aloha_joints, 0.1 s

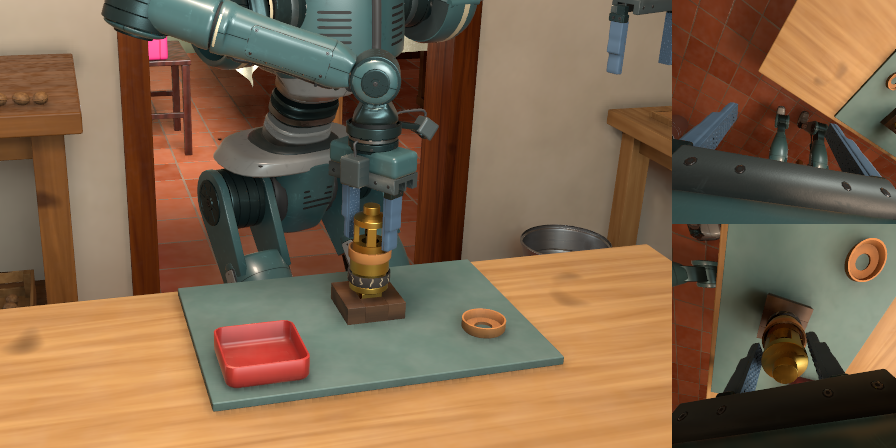R joints 110 49 -119 105 -81 73 130, 457 -239 121, 1 0 -100, 98 19 1, 55. L joints 121 36 -106 80 -67 97 -138, 511 211 312, 0 0 -100, 0 -100 0, 110. Torso joints 372. Base. Camera 1346 -964 605, -74 56 -38, 59 81 3
[2.104, 0.629, -1.848, 1.397, -1.161, 1.692, -2.407, 1.00, 1.912, 0.856, -2.073, 1.827, -1.420, 1.278, 2.276, 0.50, 0.372, 0.000, 0.000, 0.000]

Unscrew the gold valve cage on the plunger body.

[2.105, 0.628, -1.848, 1.397, -1.161, 1.692, -2.407, 1.00, 1.915, 0.857, -2.076, 1.826, -1.416, 1.275, 2.718, 0.31, 0.372, 0.000, 0.000, 0.000]
